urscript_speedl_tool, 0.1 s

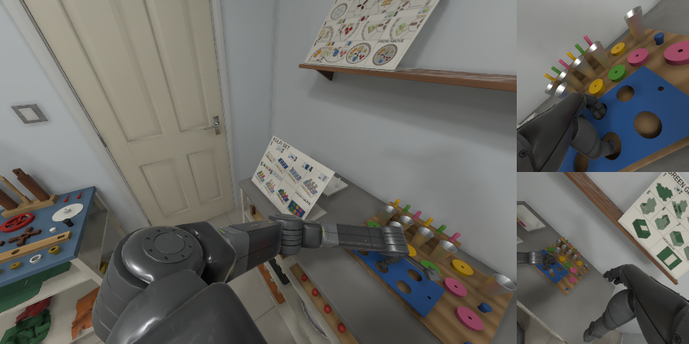R 427 75 -39, -1 100 0, 77 0 64, 96, tips 15 -12 123, 21 106 124, 4 106 125, -13 107 122, -28 104 102. L 469 635 320, 0 100 0, -86 0 -50, 50, tips 15 -14 124, 24 -79 125, 6 -80 126, -10 -40 66, -21 -39 59. Base. Head 50 35. Camera 661, 0 58 81, 100 0 0

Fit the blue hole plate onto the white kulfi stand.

speedl(in_tool([0.003, -0.005, -0.002, 0.00, 0.00, 0.00]), a=5) # right
rq_move(0) # right
set_thumb([0.000, 0.000, 0.000]) # right
set_index([0.000, 0.000, 0.000]) # right
set_middle([0.000, 0.000, 0.000]) # right
set_ring([0.000, 0.000, 0.000]) # right
set_little([0.000, 0.000, 0.000]) # right
speedl(in_tool([0.000, 0.000, 0.000, 0.00, 0.00, 0.00]), a=5) # left
rq_move(182) # left
set_thumb([0.000, -0.020, 0.000]) # left
set_index([0.000, 0.024, 0.001]) # left
set_middle([-0.003, 0.012, 0.003]) # left
set_ring([0.000, 0.000, 0.000]) # left
set_little([0.000, 0.000, 0.000]) # left
set_base([0.000, 0.000, 0.00])
set_head([0.00, 0.00])
